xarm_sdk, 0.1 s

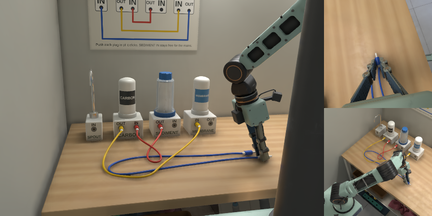R 503 -192 24, 1 -37 -93, -100 -2 0, 14. Camera -205 260 382, 94 -18 -27, -18 -98 2
arm.set_servo_cartesian([503.4, -191.9, 23.7, -179.7, -21.9, -88.9])
arm.set_gripper_position(85)

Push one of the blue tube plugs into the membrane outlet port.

arm.set_servo_cartesian([503.3, -191.3, 27.2, -179.7, -21.9, -88.4])
arm.set_gripper_position(0)
